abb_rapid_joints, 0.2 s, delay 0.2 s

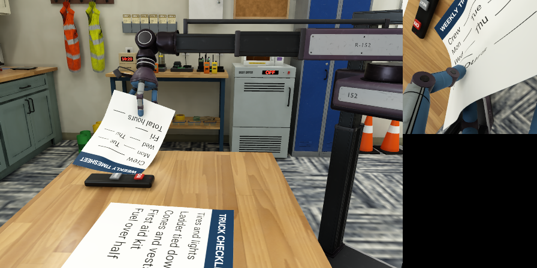R joints 49 177 172 30 -91 85, 656 -512 1027, 36 34 -87, -60 -63 -50, 56, tips 0 -14 147, 81 47 141, -1 1 141. Torso joints 760. Camera 1148 289 1260, -65 -69 -31, -73 68 1
MoveAbsJ [49.1,176.9,171.5,29.9,-91.1,85.2], vmax, fine, tool0;
g_MoveTo 56.5;
Set_thumb [0.0,-14.4,147.1];
Set_index [80.7,46.5,141.0];
Set_middle [-0.8,0.8,141.4];
Set_torso [760.0];

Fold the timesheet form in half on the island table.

MoveAbsJ [49.0,176.9,171.6,29.4,-91.0,85.3], vmax, fine, tool0;
g_MoveTo 55.9;
Set_thumb [0.0,-13.6,146.7];
Set_index [80.8,46.5,140.9];
Set_middle [-1.1,0.4,141.6];
Set_torso [718.0];
